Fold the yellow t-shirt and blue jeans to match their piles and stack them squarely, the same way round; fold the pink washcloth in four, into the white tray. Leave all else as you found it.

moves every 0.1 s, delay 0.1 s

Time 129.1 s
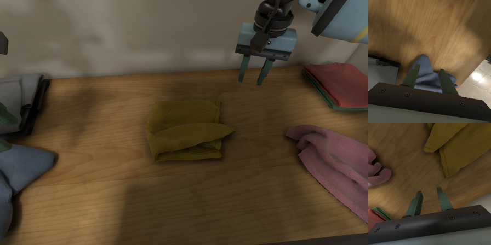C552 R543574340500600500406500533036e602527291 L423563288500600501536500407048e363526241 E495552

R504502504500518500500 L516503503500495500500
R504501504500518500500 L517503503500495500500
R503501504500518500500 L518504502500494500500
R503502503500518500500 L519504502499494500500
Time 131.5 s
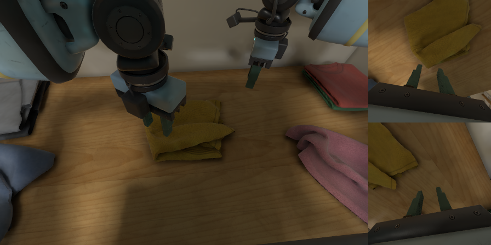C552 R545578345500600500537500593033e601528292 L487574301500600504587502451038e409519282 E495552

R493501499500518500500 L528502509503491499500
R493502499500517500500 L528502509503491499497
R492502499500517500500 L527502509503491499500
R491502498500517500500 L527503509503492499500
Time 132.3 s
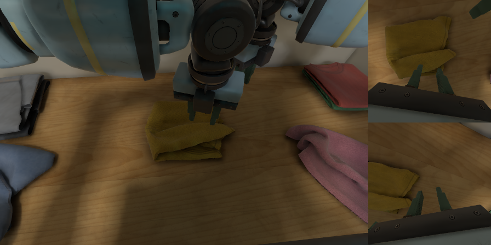C552 R538580343500600500580500560033e597527293 L510576308499599512597504476035e433519287 E495552

R489503497500517500500 L521504506503492499500e520498499
R489504498500518500500 L519504505503493499500
R489504498500518500500 L518504505503493499500
R488504497500517500500 L517506504502494499500
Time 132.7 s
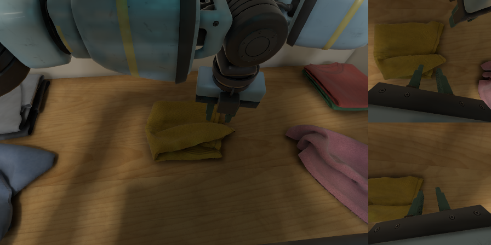C552 R533582342500600501593500537030e594527295 L519578311499599517599503488032e443519287 E495552

R488504497500517500500 L515507503502495499500
R488506497500518500500 L513509502502495499500
R487508497500518501497 L511511502502495500500
R485510497500517501500 L510512502502496500500
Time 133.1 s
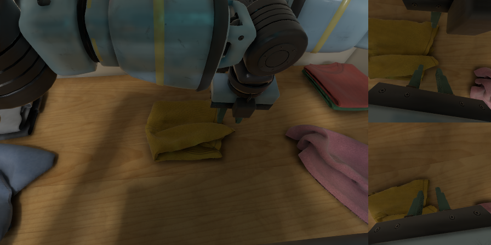C552 R528584341500600500599500510029e591527296 L526582312498598519600502497032e450521286 E495552

R485509497500516500500 L509511501502497499500
R491506498500510500500 L505506501501498499500e505508501
R497502499e497497501
hold
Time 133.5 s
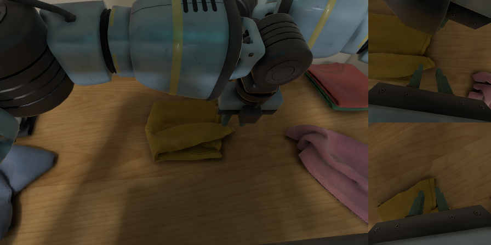C552 R523587340499600501600501491027e587529297 L529585313498598521600502501032e454524286 E495552

hold
R500503500 L500504501
R500507501 L500508501500500500497
R501510501 L500511501
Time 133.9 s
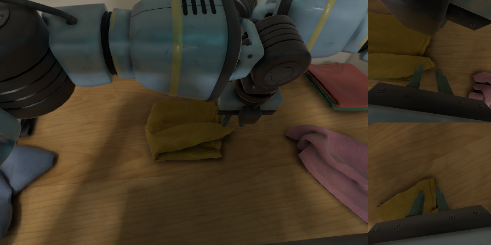C552 R523588340499600501600501492027e587528297 L529586313498598521600502501032e454524287 E495552

R500511501 L499512502
R500512501 L499513503
R500513501 L499513503
R500513501 L500513502
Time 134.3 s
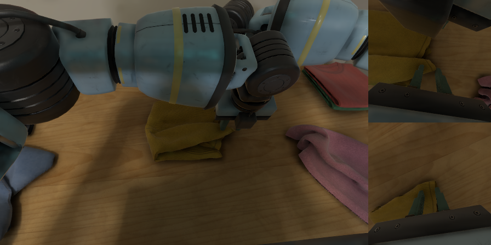C552 R523593340499600501600501492027e587531298 L528592314498598521600502500029e454527287 E495552

R500512500 L500513502500500500497
R500510500 L499511502
R500508501500500500497 L499508502
L500505501
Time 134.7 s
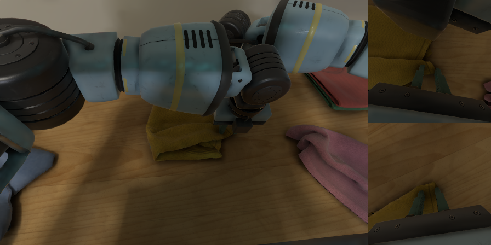C552 R523598340499600501600501492027e587533298 L528597315498598521600502500026e454531287 E495552

R501502500
hold
hold
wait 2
R499502500499500499496 L498502500500500500495
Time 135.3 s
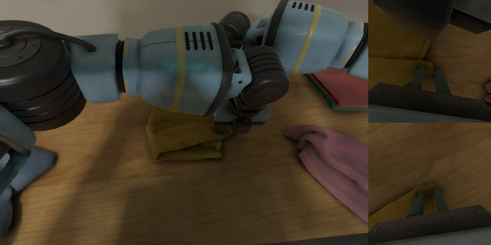C552 R523598341499600501600501492025e587534298 L528597315498598521600502501027e454531288 E495552

R497502501499500499490 L496502500500500500490
R496502501 L496502501
R497502500500501500496 L496502501500500499494
R497502500 L496502500
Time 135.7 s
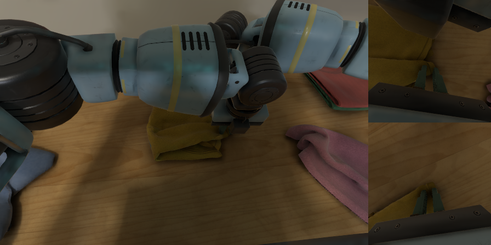C552 R522598341500600500600500492011e585534298 L527597315498598522600502501011e453531288 E495552

R497502500 L497501500
hold
hold
R500502500500499500497 L499502500500500500497
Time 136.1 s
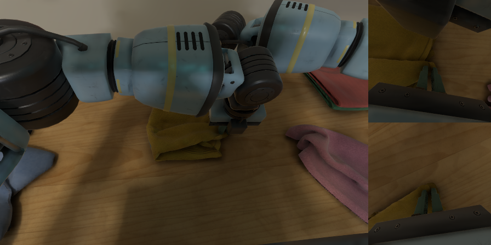C552 R521598341499600501600501491011e585534299 L526597315499598522600501500010e452531288 E495552

hold
hold
hold
R500502500499500500495 L499501501499500500495
hold
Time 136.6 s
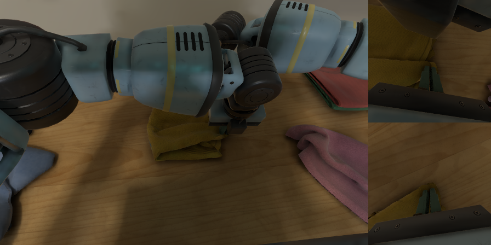C552 R521598341499600501600501492006e585534299 L526597315499598522600501501005e452531288 E495552

hold
hold
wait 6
L501498500500500501510
L501495500500500501516
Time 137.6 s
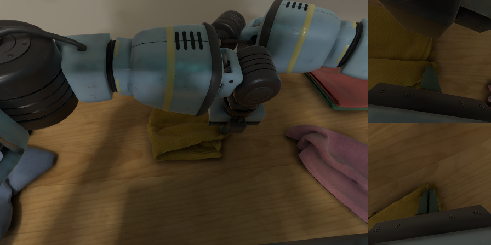C552 R521598341499600500600501492002e585534299 L526597315498598521600502501000e451531288 E495552

L502493500499500501500e504492498
L503493501499500501512e505493498
L505496501499500501500e508501499
L505499500498500502500e507507499
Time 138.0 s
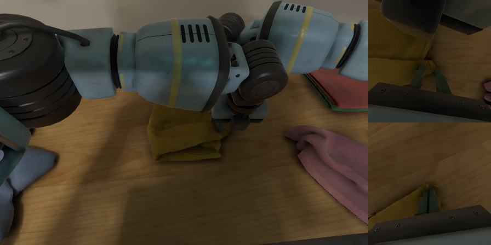C552 R521598341499600500600501492002e584534299 L527595315497598520600503501028e453529287 E495552

L503499501e505511500
R500502499 Le500514501
L500501500500500500512e499516501
L502501501500500501500e504515500
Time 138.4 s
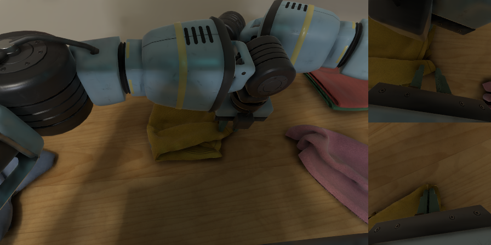C552 R521598341499600500600501492002e585534299 L528594315495598518600505501034e455534287 E495552

L505502502499499502500e510511498
L504505501499499502500
L501506500
L499507500
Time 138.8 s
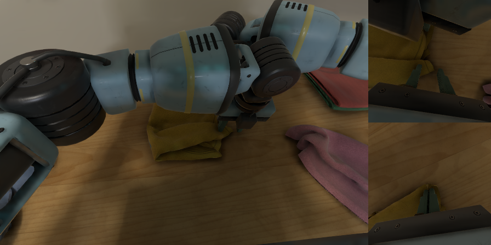C552 R521598341499600500600501492002e584534299 L529596315493598517600507501040e458539287 E495552

L499507500
L500505500
hold
hold
L498502500500500500495
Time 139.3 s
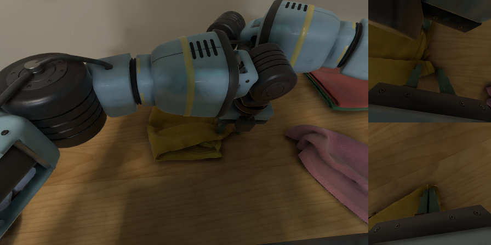C552 R521598341499600500600501492002e585534299 L529597315493598518600507501040e458540287 E495552

L496502500500500500489
L496502501
L497502501499500499493
L496502501
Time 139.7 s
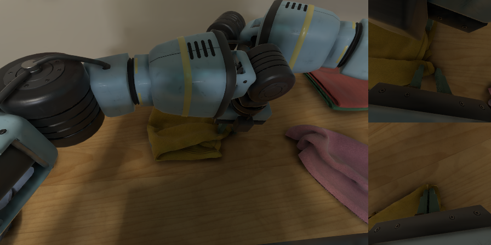C552 R521598341499600500600501492002e584534299 L528598315492598518600508501029e457540287 E495552

L496502500500500500495
L496502500
L497502500500500500494
L496502500
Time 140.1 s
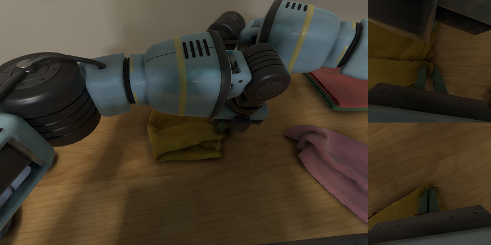C552 R521598341499600500600501492002e584534299 L526598315493598517600507501017e455540288 E495552

L497502500
L498502501
hold
L499502501500500500497
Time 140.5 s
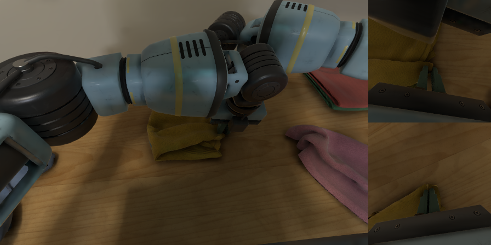C552 R521598341499600500600501492002e584534299 L525598315493598518600507501011e454540288 E495552

L498502501
L499502500500500499495
hold
hold
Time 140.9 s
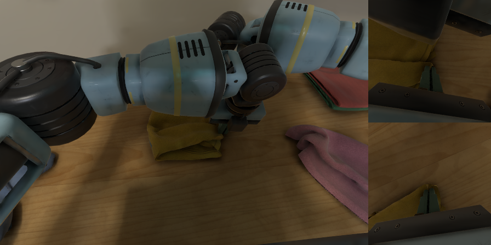C552 R521598341499600500600501492002e585534299 L525598315493598518600507501003e454540288 E495552

L500502500
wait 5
R499494499501500501500 L498493496499500500500
R497485499501500502500 L497485493
R494478499501499503500 L495479492
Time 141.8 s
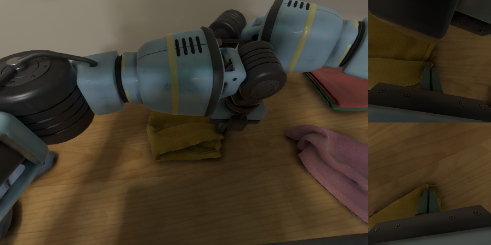C552 R520596341498600501600502492002e585533298 L524595314493598517600507501003e453539288 E495552

R492476499502499504500 L493477491499500499500
R490475499502499504500 L490476491498499499500
R489475499502499504500 L488474492e487485501
R485474499502499504500 L485474492499499500500e486484501
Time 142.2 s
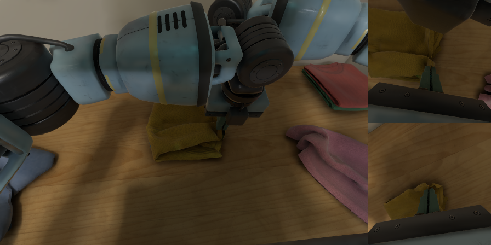C552 R517586340493600504600508494002e586530298 L521585310494599516600506502003e449535289 E495552

R483474498502499504500e493487499 L483474491e482485500
R480474497502499505500 L480474491498500500500
R477474497502498505500 L477474491498500499500
R474477497502498505500 L474477490498499499500
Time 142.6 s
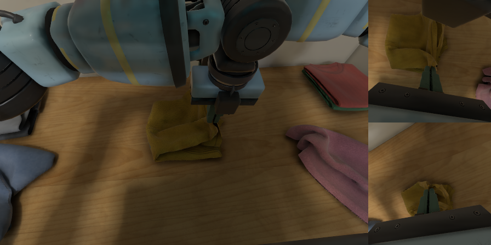C552 R509574339486599507599515496002e583524298 L513574307494599514600505502003e441528289 E495552

R471476497503499505500 L471477491
R468479497503499505500 L468479490498499500500e467477493
R466481497503498506500 L466481489e464477491
R464484496503498506500 L464484490498499499500e464488491
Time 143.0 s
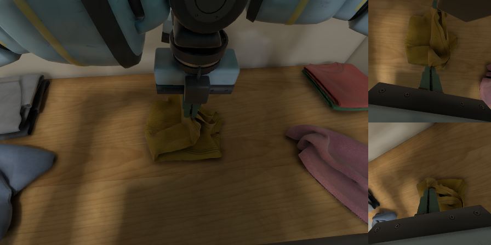C552 R495564338478597510598522499002e577520298 L500564302495599512600504504003e428522287 E495552

R463487496503499506500 L462488490e463490489
R461490496503499506500 L460490490e461486485
R460493496503499506500 L460493489498499500500e462491484
R460498496502498505500 L460498489e461501484
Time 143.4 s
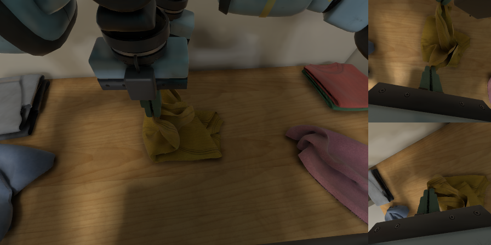C552 R479559336470594514595530502002e567518299 L483559298496599510600503505003e411516282 E495552

R460501496502498505500 L460501491498500499500e462506483
R461505496503499506500 L460505493498499499500
R462508496503499506500 L461509495
R464512496503498506500 L463512497499499500500
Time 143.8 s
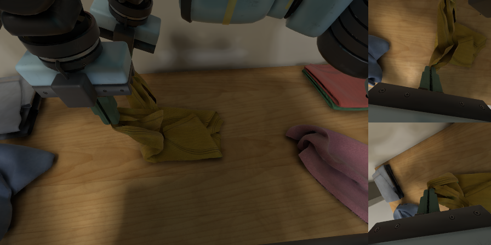C552 R461560334462591516592538505002e555520299 L465560294497600507600502506003e394518274 E495552

R465514497503498506500 L464514498498499500500
R467517497503499506500 L466517498
R470519497503499505500 L469520498499500499500
R473521498503499505500 L473522498499499499500
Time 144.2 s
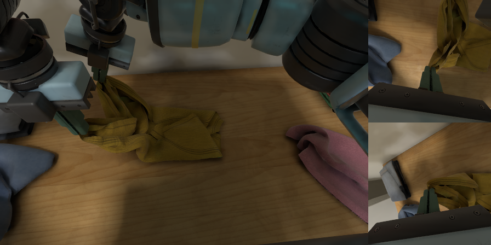C552 R446566333454587519589545509002e545524298 L450566292498600505600502507003e381524265 E495552

R476523498502499505500 L475523498499499500500e481510481
R479524498502499505500 L478523499499499500500
R482523498503499505500 L481523499499499499500
R485524499503499505500 L484525499
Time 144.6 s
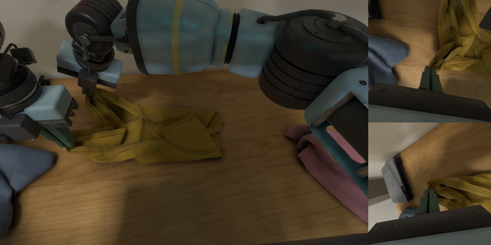C552 R436577332448583521585551512002e538531297 L439577292499600503600501508003e372530256 E495552

R487524498502499505500 L487525499499500500500
R490523499502499504500 L490523499499500500500
R492522500502499503500 L492522500499499500500
R493521500501499504500 L493521500499499499500
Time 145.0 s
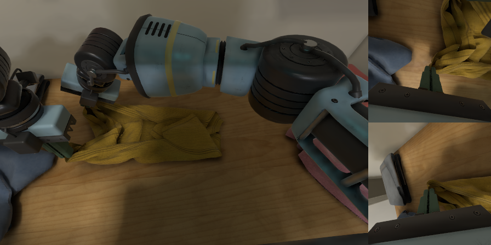C552 R431587331442578523582555515002e536539297 L434587291500600502600500508003e368536251 E495552

R495519500501499504500 L495519500
R498511500 L498511500
hold
R500500499
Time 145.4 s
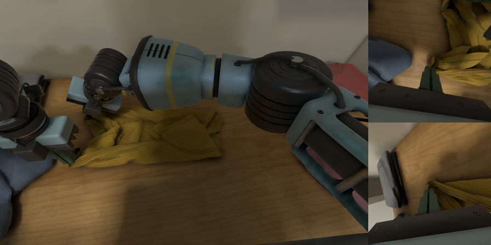C552 R429593331439576523579558517002e536544296 L432594291500600501600500509003e367540249 E495552

hold
hold
hold
R501494501501500500500 L501494499
R502489503502500499500 L503489497
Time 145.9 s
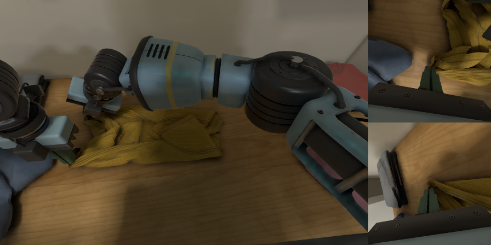C552 R429594331439576523579558517002e536544296 L432594291500600501600500509003e367540249 E495552

R503485504502501499500 L504485496
R503485505 L503484495
R503485507502501499500 L503485493
R502486508503501499500 L503486491e500491499
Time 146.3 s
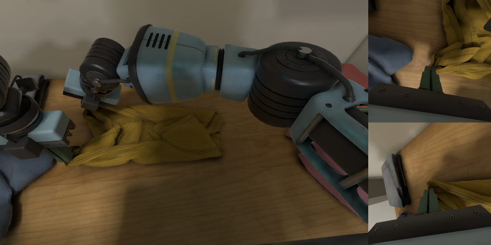C552 R430588332440576526580557518002e536541297 L434588289500600501600500509003e367537249 E495552

R501488509503501499500e498489499 L502490489499500500500e499492498
R500492510503501499500 L501493488
R498496514503501500500 L500496484
R496499516503501501500 L499499481
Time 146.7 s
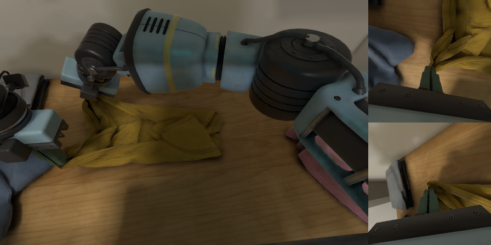C552 R431583337442576530581555519002e536536297 L435583285500600500600500509003e366535248 E495552

R494500517504501501500 L498501480
R494500517505501501500 L497501482
R494502513504501501500 L497503487
R495505508 L497507492
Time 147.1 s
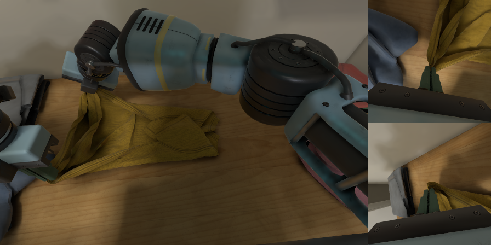C552 R429582344442573535581555521002e531538295 L434583277500600501600500509003e364535244 E495552

R495509505502501501500 L497511495
R496513503 L497515497
R496515502501500501500 L497518498
R496516502501500501500e496517497 L497518498
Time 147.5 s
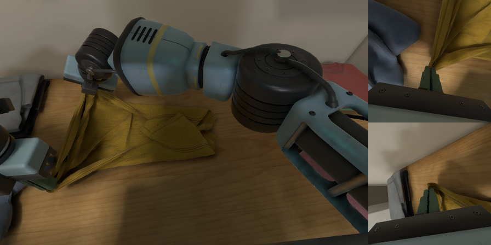C552 R427586346441572538581555521002e528541294 L433587274500600500600500509003e362537241 E495552

R496515501e495518497 L497517498
R497513500501500501500e497514498 L498514499
R499508501e499508499 L498508500
hold
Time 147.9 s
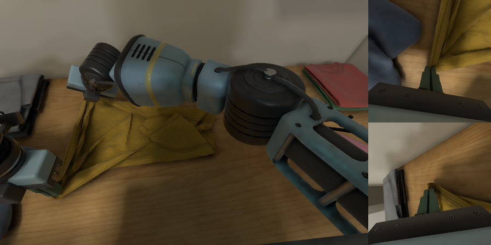C552 R425593346441571538580556522002e527547292 L431594273500600500600500509003e362540239 E495552

R500500500
hold
hold
R499494498e499501501
R497488496e500500500
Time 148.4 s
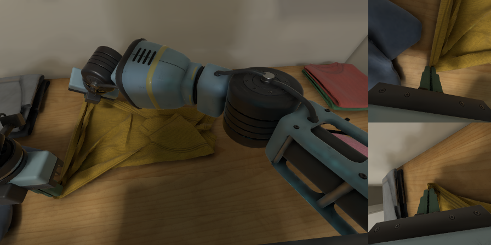C552 R425593347440570539580556522002e527548292 L431595273500600500600500509003e362540239 E495552

R496485494e500498500
R495484491500500501500
R494485488501500502500
R494487486501500502500
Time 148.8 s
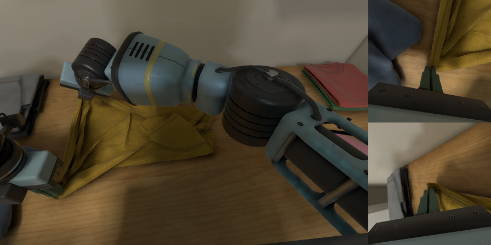C552 R423587344440570539580556522002e527547292 L431595273500600500600500509003e362540239 E495552

R492488482501500502500
R490489479502500502500
R491494477502500502500
R492499477502500502500
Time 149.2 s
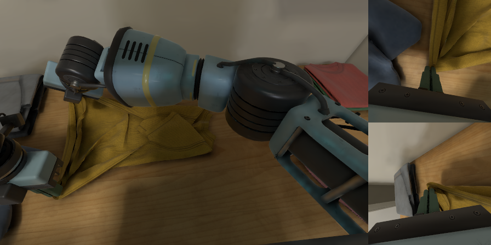C552 R420582336438567540578558523002e528544293 L431595273500600500600500509003e361540239 E495552

R494505477502500501500
R495511478502500500500
R497515481502501500500
R498516483502501500500
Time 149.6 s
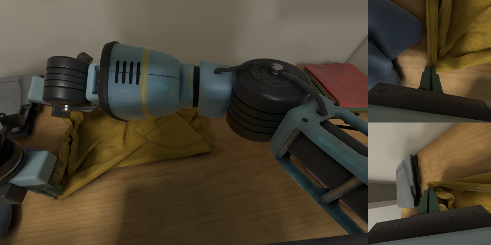C552 R417583326437565543577559525002e528545293 L431595273500600500600500509003e361540239 E495552

R499516486502501499500
R499515488502501499500
R499514490502501499500
R500512493501501498500
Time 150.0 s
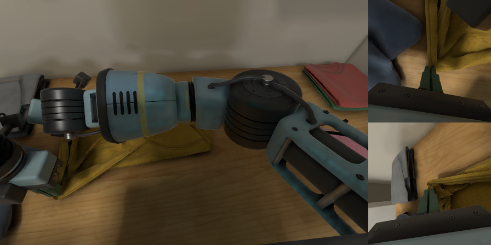C552 R417590320438564546578557525002e527549292 L431595273500600500600500509003e361540239 E495552

R501508496
R500503499
hold
hold
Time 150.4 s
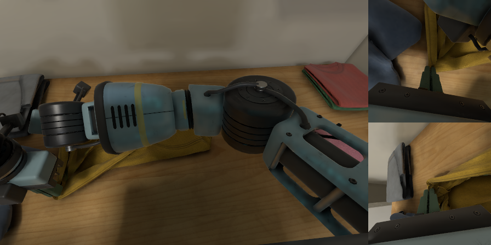C552 R417594318440565547579555525002e526551291 L431595273500600500600500509003e361540239 E495552

R506495505 L502495500500501500500
R511490510498501500500 L503490501500503500500
R515487514497502500500 L504487502500505500500
R516487514497502500500 L504486502500505500500e502492505
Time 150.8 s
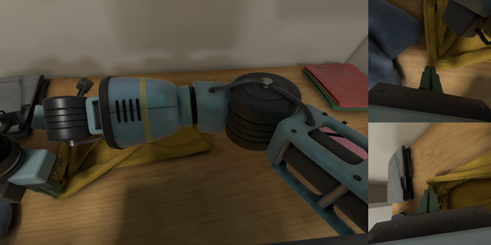C552 R419592320440565547580556523002e528550293 L432593273500600500600500507003e362540240 E495552

R517486515497502501500 L504485502500505500500e502490505
R518485515497503500500 L505484503500506500500
R519484516496503500500 L505483503500506500500
R520483516496503500500 L505482503500506500500
